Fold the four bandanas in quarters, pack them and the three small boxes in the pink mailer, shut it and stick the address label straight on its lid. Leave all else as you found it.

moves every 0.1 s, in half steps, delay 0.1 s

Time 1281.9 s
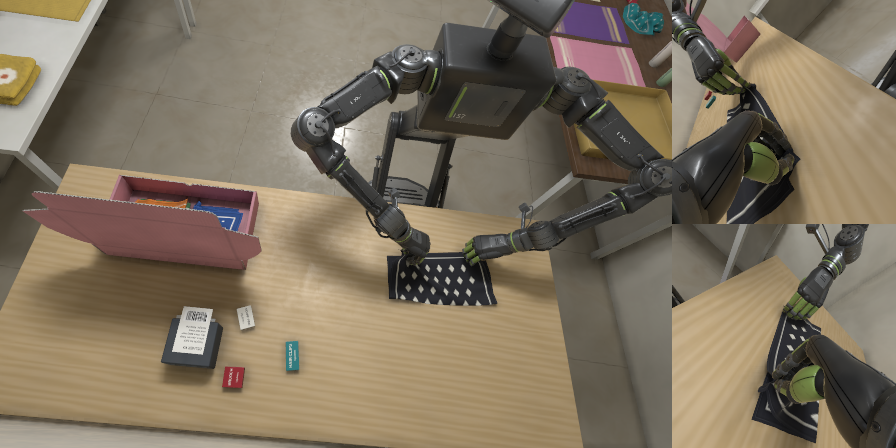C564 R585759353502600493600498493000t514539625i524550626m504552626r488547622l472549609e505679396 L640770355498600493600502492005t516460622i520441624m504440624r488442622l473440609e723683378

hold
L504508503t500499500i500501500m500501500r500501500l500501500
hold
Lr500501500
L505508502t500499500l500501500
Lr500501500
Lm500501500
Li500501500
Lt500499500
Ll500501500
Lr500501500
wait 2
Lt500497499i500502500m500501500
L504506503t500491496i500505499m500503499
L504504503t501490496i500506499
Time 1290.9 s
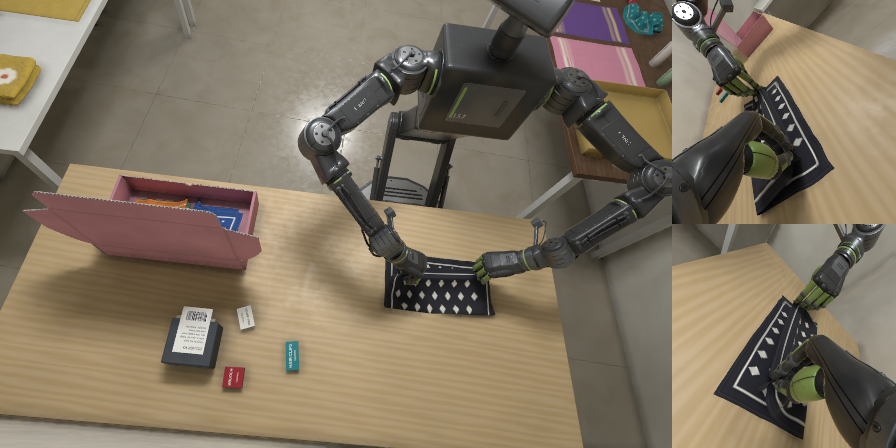C564 R581761340502600493600498493000t513539625i524550626m504552626r488547622l472549609e508682392 L640761340499600493600501492000t516455622i521443625m505447624r488449622l473447609e721681376

R503520535 L502520536
R502522533 L502522533
R501520527 L503518526
R501512518 L503512517
R501506511 L501506511
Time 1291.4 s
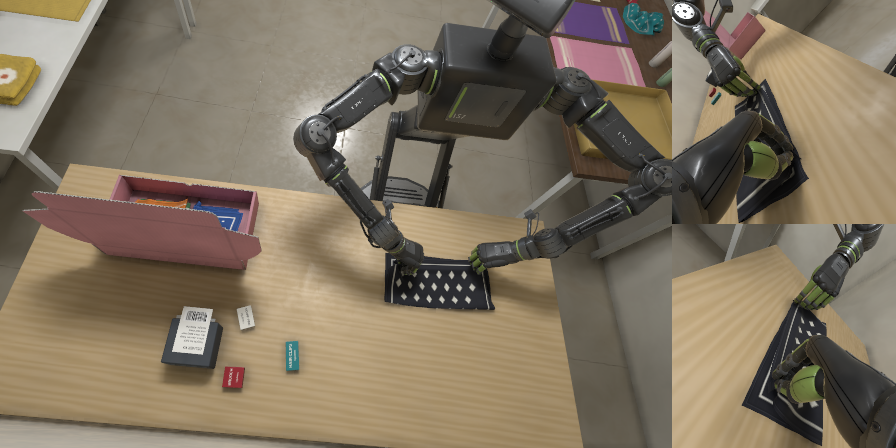C564 R582766348502600493600498492000t513539625i524550626m504552626r488547622l472549609e506684394 L641766348499600493600501492000t516455622i521443625m505447624r488449622l473447609e723682377

hold
R501498502
hold
hold
R498500505 L499500498
R497502511 L499504494
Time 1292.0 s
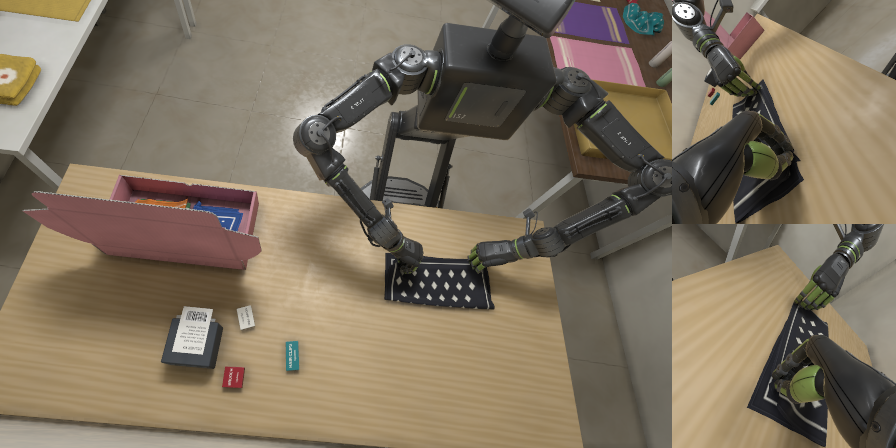C564 R582767349502600493600498493000t513539625i524550626m504552626r488547622l472549609e506684395 L641767349499600493600501492000t516455622i521443625m505447624r488449622l473447609e723682377

R496504514 L498506492
R495504512 L498504492
R496502509 L498502497
hold
hold
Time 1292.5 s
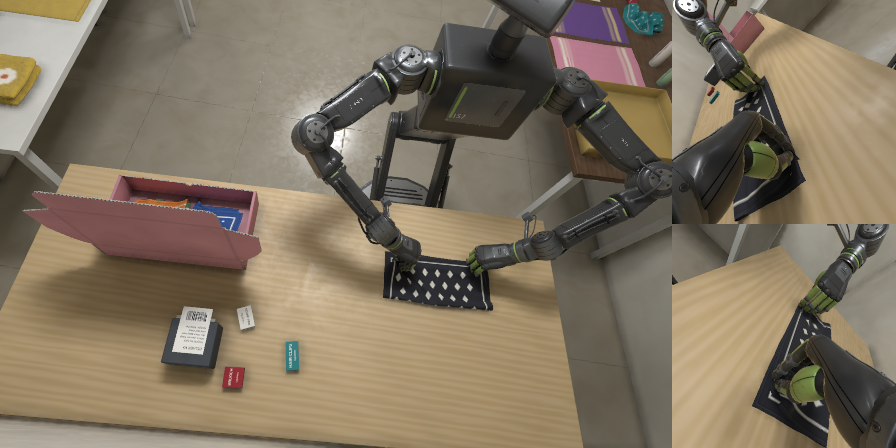C564 R581768351502600493600498493000t513539624i524550626m504552626r488547622l472549609e505685396 L640769347499600493600501492000t516455622i521443625m505446624r488449622l473447609e722684377

hold
R498498501i496488495 L504498500
R494498501t503513495i497495498m500498498r499506501l499505501 L507498501t500496498i499504498m500499500r499495500l499496501
R492498502t502497499i498509501m500510500r499515501l498512502 L507498501t499510502i500494500m499490501r499486501l499488501
R492498502t502485500i499513499m500515499r499522500l500518501 L508498502t499520502i500488500m500488500r500483500l500485500
R495498503t502482500i499517499m500514499r500517499l501518500 L507496501t499522502i500487500m500487500r501489499
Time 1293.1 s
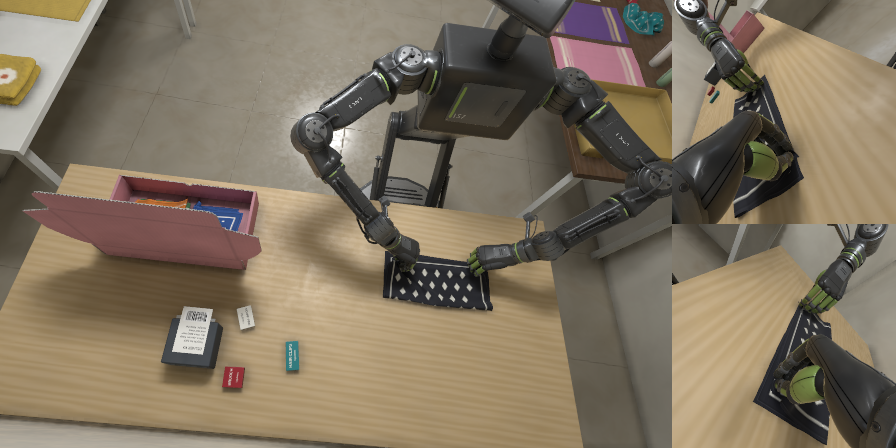C564 R580768351502600493600498493002t514539624i521555626m504557626r487556623l471557610e504685397 L641769347499600493600501492004t515459623i521440625m504441625r487440622l472439610e722684377

R495496503i500515499m500511499r501510499l502512499 L505496502t500514501i500491500m500491500r501492499l501492499
R495496503t500495500i500508500m500505500r501504500l501506499 L505498502i500497500r500496500l500494500
R494498501i500502500e503494496 L506498503t500501500l500496500
R495498503r500501500e503494496 L506498503
R497496502e500500500 L505498502
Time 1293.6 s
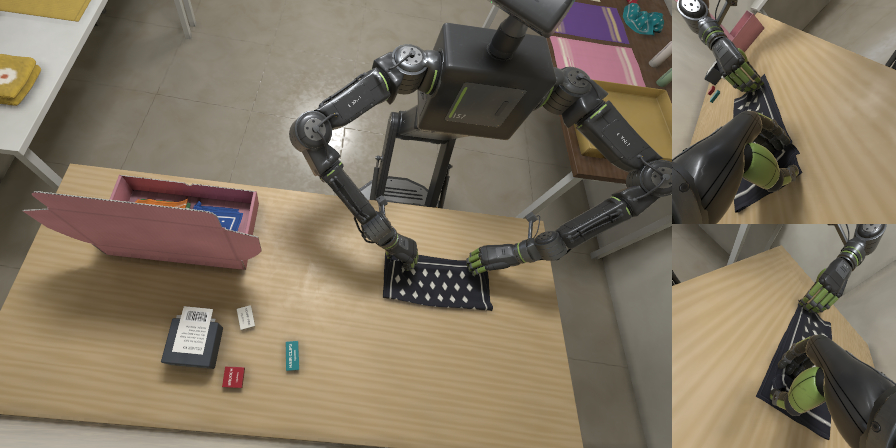C564 R578768351502600493600498493032t515523624i521571625m504570625r488571622l472573609e504684398 L643769347499600493600501492033t515477624i521430625m504429625r487429622l472427609e724684378

R497498502
L503498501
hold
hold
hold
R499488503t500491500i500509500m500509500r500509500l500508500 L504488503t500509500i500491500m500491500r500491500l500492500
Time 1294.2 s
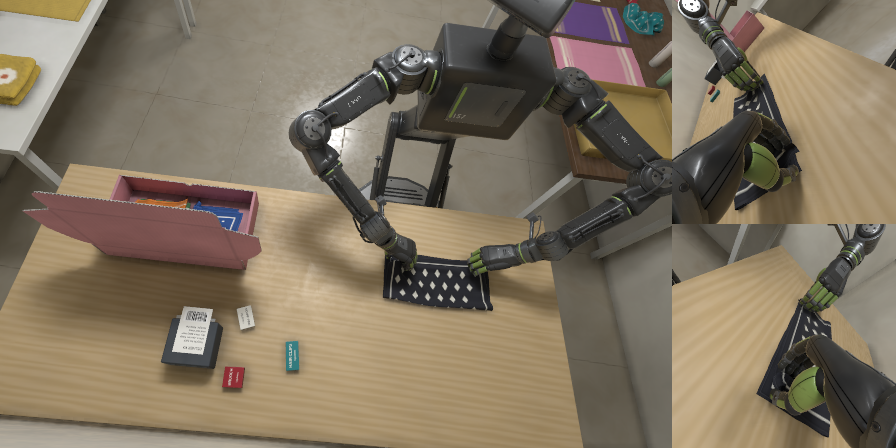C564 R577768351502600493600498492032t515523624i521570625m504570625r488571622l472573609e503684398 L644769346499600493600501492033t515477624i521430625m504429625r487429622l472427609e724684379

R495478503 L506478503
R494468501l500508500 L507468501t500507500l500493500e506480503
R495464503l500503500 L504464500e506480503
R499464503498500501500 L502464499500498500500e506478503
R504468503498502501500 L498468497498494501500
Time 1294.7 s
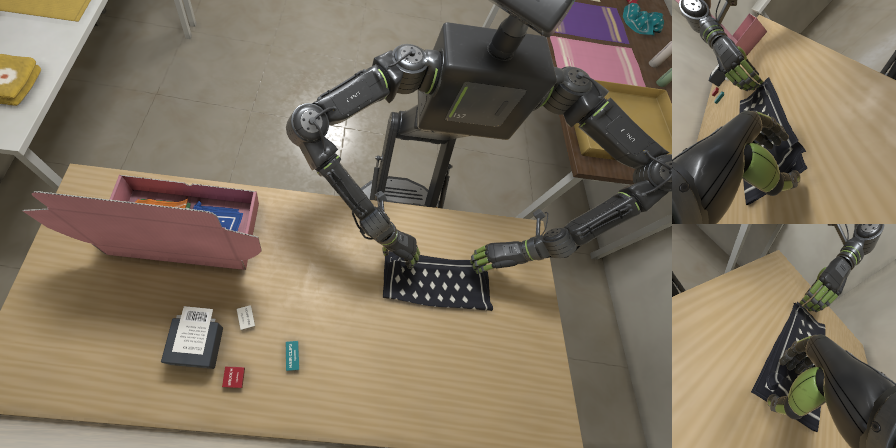C564 R576760351502600492600498493050t515515624i521579625m504579625r488580622l472582609e501680400 L645761346499600493600501493050t515486624i521421625m504421625r487421622l472418609e726679380

R508470502498502501500 L492468490497494499500
R512470500498502501500 L487470484497494499500
R516472500498502501500 L481472478
R521474500498502501500 L479474475498494501500
R526476502498502501500 L475474471497494499500
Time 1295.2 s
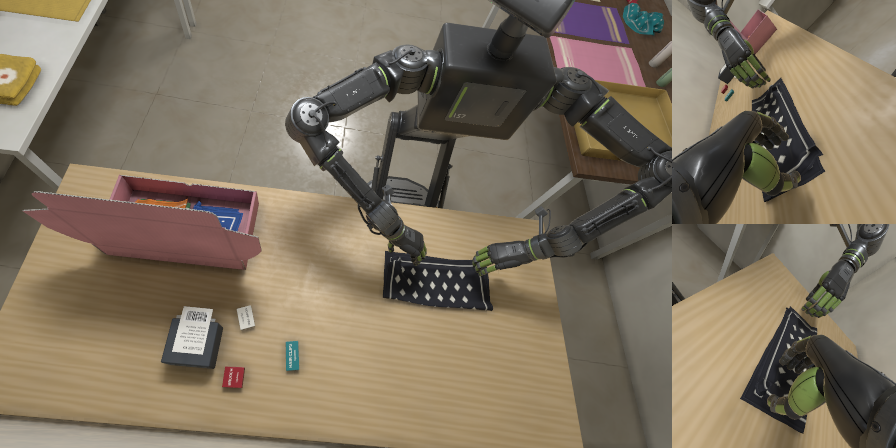C564 R579754351501600491600499491050t515514624i521579625m504579625r488580622l472582609e501677400 L642754342499600491600501497050t515486624i521421625m504421625r487421622l472418609e725676379

R528478501498502501500 L472478470497494499500
R526484502498502501500e515484482 L475484475
R519490501e513486486 L480488481498498501500
R510494501 L490492490e489494492
R504496503
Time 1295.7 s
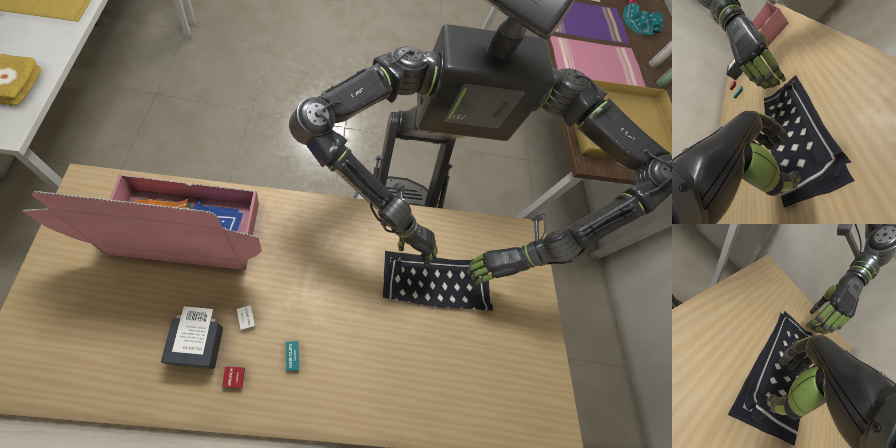C564 R585750351499599490599500489050t515514624i521579625m504579625r488580622l472582609e504672396 L635750335499599490600501501050t515486624i521421625m504420625r487421622l472418609e719674374

hold
hold
hold
hold
R508498502498500501500 L492498490
R514498501 L484500479499502498500
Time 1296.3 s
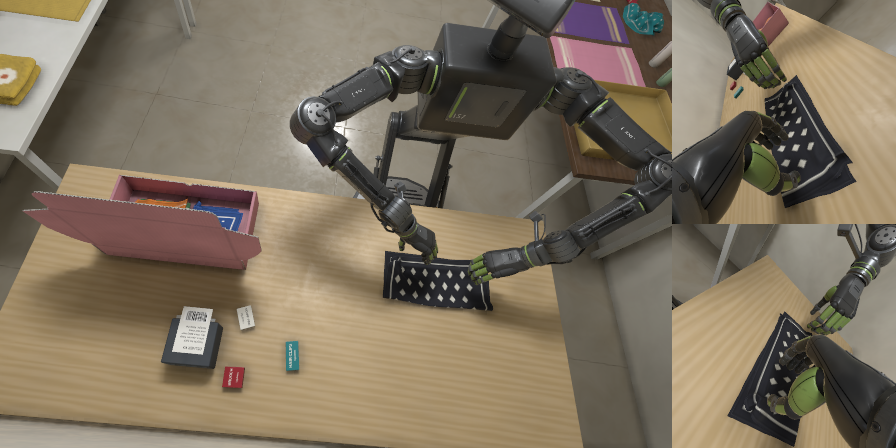C564 R585750351499599490599499489050t515514624i521579625m504579625r488580622l472582609e505671395 L635750334499599490600501501050t515486624i521421625m504420625r487421622l472418609e717674373

R522498499498498501500 L474500469499506498500
R529498498 L466500464497506499500
R534500499500498500500 L461502467498506501500
R534500499498496501500 L461504471497506499500
R534500499 L462504477497506499500
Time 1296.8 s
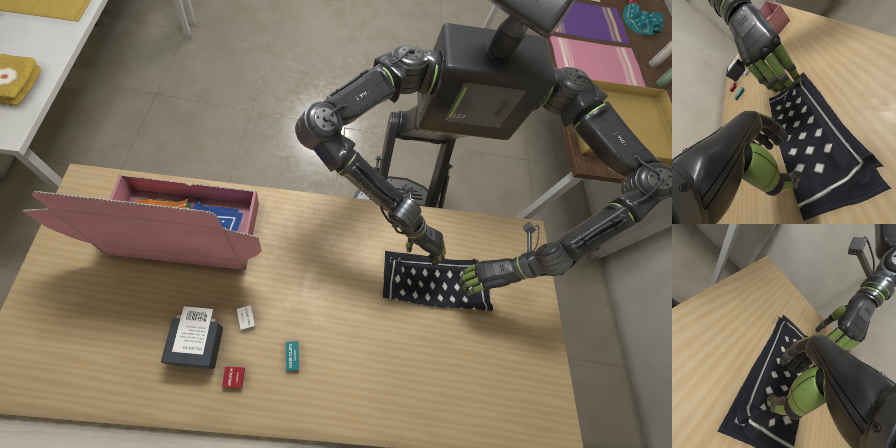C564 R591750350499599489600500491050t515514624i521579625m504579625r488580622l472582609e509671391 L628751326499599489600500497050t515486624i521421625m504420625r487421622l472418609e709677368

R536502498497498499500 L461504483497506499500e456510483
R540506498 L457510492e455508484
R546512497 L451512495e453512485
R548518496 L450518496e452516488
R545526495 L452524497e450522489
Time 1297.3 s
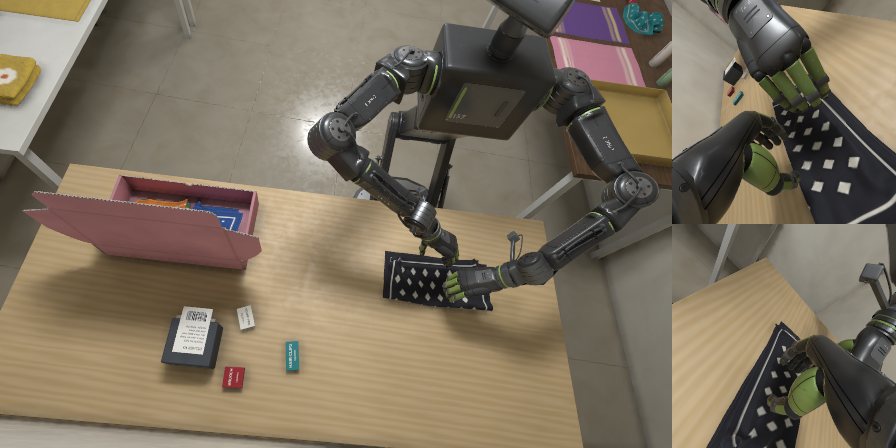C564 R603753349499599488600500493050t515514624i521579625m504579625r488580622l472582609e519672382 L614754321500599488600499493050t515486624i521421625m504420625r487421622l472418609e694681363

R533528498 L467528498e462524494
R516534500 L480532502e477526499
R508540502 L493538504e481528499
R502544503 L498542505e488530502
R499538503 L500538504e490530503
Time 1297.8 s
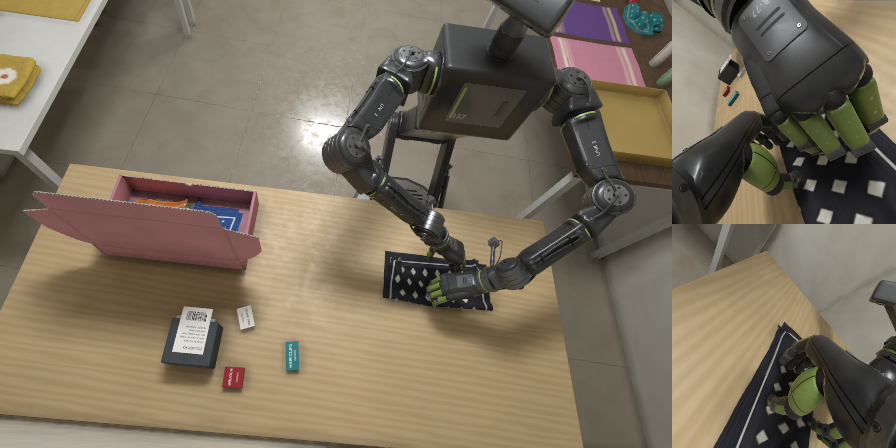C564 R609763348499599488600500492050t515514624i521579625m504579625r488580622l472582609e525677379 L608764320500599488600499493050t515486624i521421625m504420625r487421622l472418609e687688362

R501526502 L501526502e489522501
R502512503 L502512503
hold
hold
hold
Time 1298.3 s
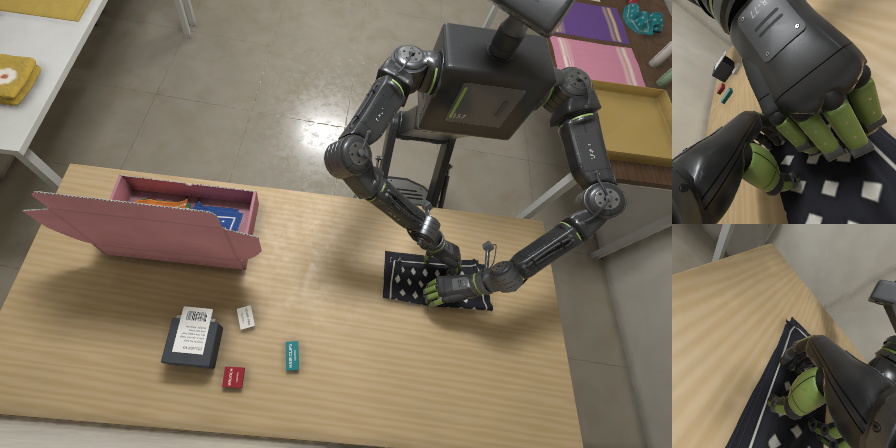C564 R609768348499599488600500492050t515514624i521579625m504579625r488580622l472582609e526680378 L608769321500599488600499493050t515486624i521421625m504420625r487421622l472418609e686690363

L501498502
R501502502 L500502500
R500506500 L500504500
R501506502 L499506503
R501506502
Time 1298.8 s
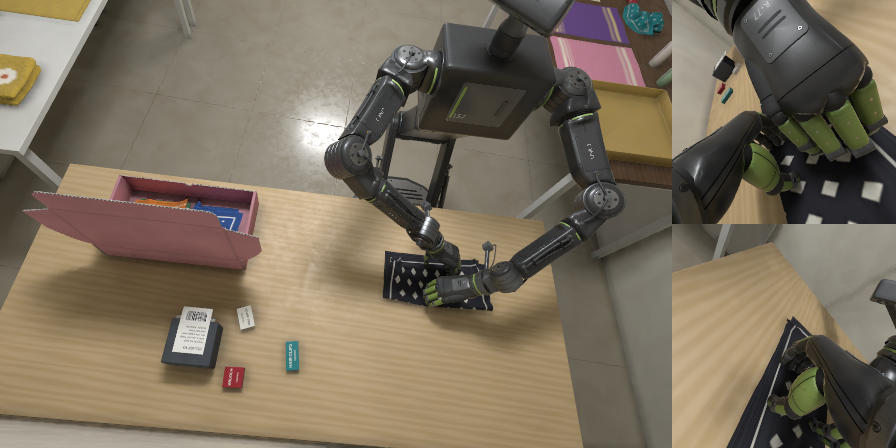C564 R609769348499599488600500492050t515514624i521579625m504579625r488580622l472582609e526681378 L607769320499599488600500493050t515486624i521422625m504420625r487421622l472418609e686691363

R500506500 L504506503i500499501
R498508501 L504508503i500498501
hold
hold
L503508501
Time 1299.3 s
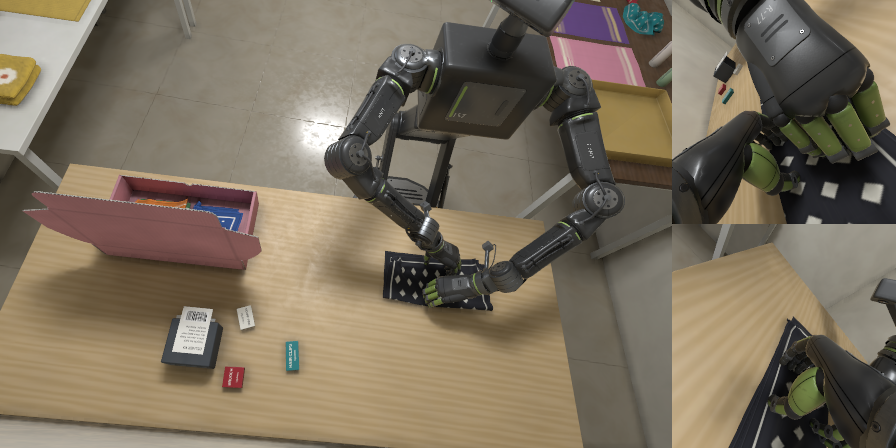C564 R610769348500599488600499493049t515514624i521578625m504579625r488580622l472582609e526681378 L607769321499599488600500493050t515486624i521422625m504420625r487421622l472418609e686691363

Ri501502501 Li500497500
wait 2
Li500497501
L503508501500502500500i500496501
R498508501501500502500i500503500
L504508503i501496501
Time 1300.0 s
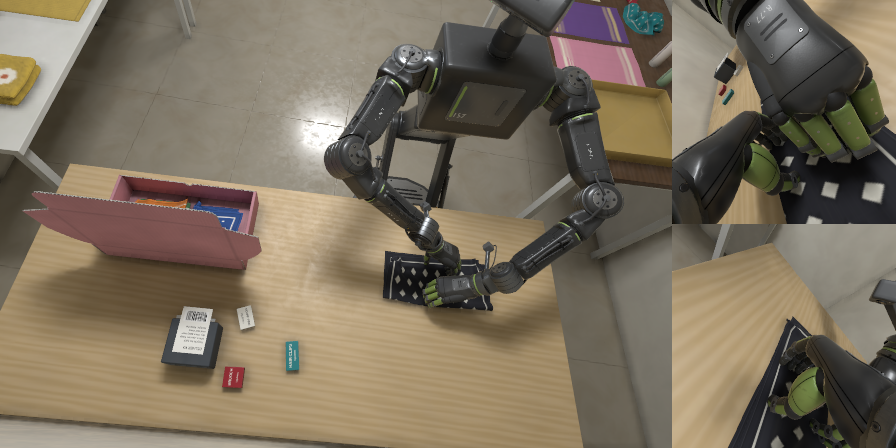C564 R610769348501599488600498493049t515514624i521578625m504579625r488580622l472582609e526682378 L607769320497599488600502492050t515486624i521421625m504420625r487421622l472418609e686692363

hold
R497506502i500504501
L502508503i500496500
hold
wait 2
R499508503500500500500 L502506503500500500500
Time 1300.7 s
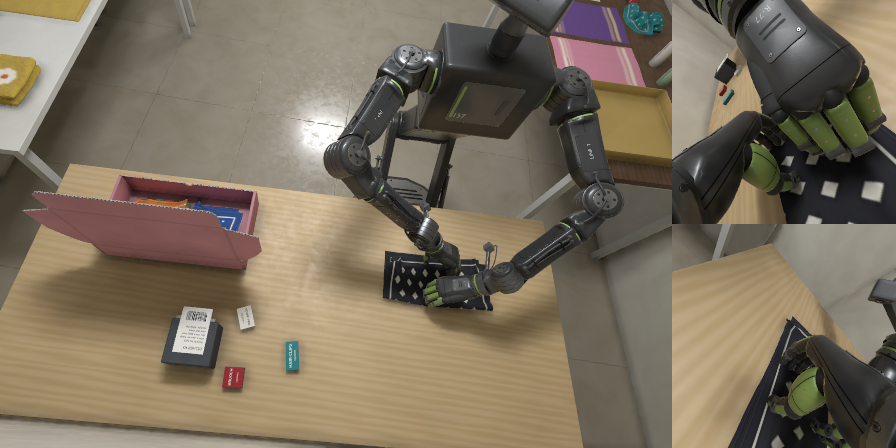C564 R609769348501599488600498493050t515514624i521579626m504579625r488580622l472582609e526682379 L607770320497599488600502493050t515486624i521421625m504420625r487421622l472418609e687692363

hold
Ri499504500 L502508503
R498506501 Li501497500
Ri500504500
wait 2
R499506503t500505500i500496500m500495500r500495500l500496500 Lt500495500i500504500m500505500r500505500l500505500
Ri500495500
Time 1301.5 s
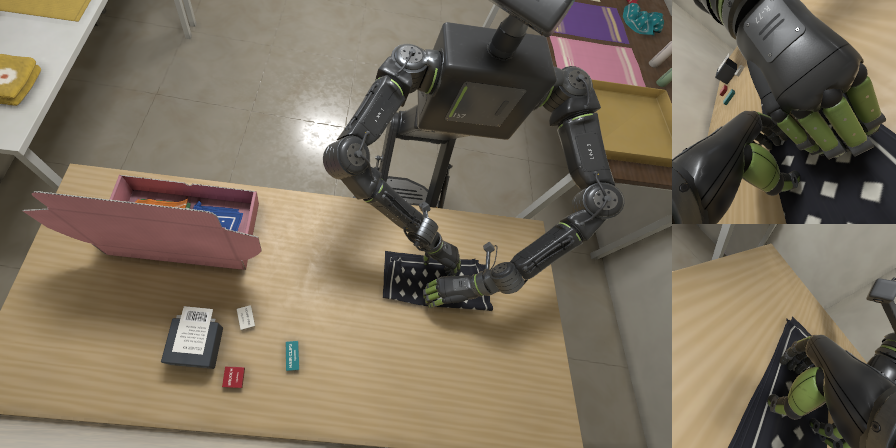C564 R609769348501599488600498492049t515515624i521580626m504578625r488579622l472581609e526682379 L608770320497599488600502493050t515485624i521420625m504421625r487421622l472419609e687693363

R499508503m500495500r500495500l500496500 Li500505500r500505500
Rt500504500i500495500m500495500r500495500l500496500 L502508503t500496500i500505500m500504500r500505500l500505500
Rt500504500i500494500m500495500r500495500l500496500 Li500505500m500504500r500505500l500505500
Rm500495500r500495500l500496500 L504510503t501496500i500499500m500504500r500505500l500505500
Rt501504500m500495500r500495500l500495500 Lt501495500i500499500m500504500r500505500l500505500
